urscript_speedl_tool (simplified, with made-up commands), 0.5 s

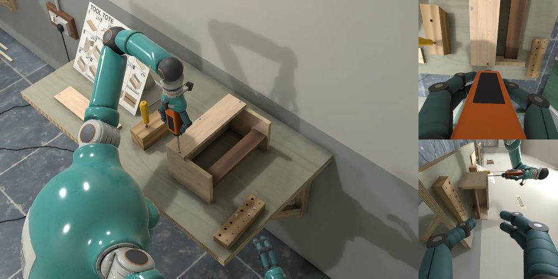R 106 1450 834, -32 -2 95, -1 -100 -2, 41, tips 0 -30 145, 12 28 147, -12 28 147. L -142 1303 1193, 0 100 0, 74 0 -68, 35, tips 0 26 144, 12 -26 146, -12 -26 145. Base. Camera 1605, -2 76 65, 100 3 0

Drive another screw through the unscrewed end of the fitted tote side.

right: speedl(in_tool([0.000, 0.000, 0.000, 0.00, 0.00, 0.00]), a=5)
right: rq_move(172)
right: set_thumb([0.000, 0.000, 0.000])
right: set_index([0.000, 0.000, 0.000])
right: set_middle([0.000, 0.000, 0.000])
left: speedl(in_tool([0.001, 0.001, 0.005, 0.00, 0.00, 0.00]), a=5)
left: rq_move(215)
left: set_thumb([0.000, 0.000, 0.000])
left: set_index([0.000, 0.000, 0.000])
left: set_middle([0.000, 0.000, 0.000])
set_base([0.000, 0.000, 0.000])
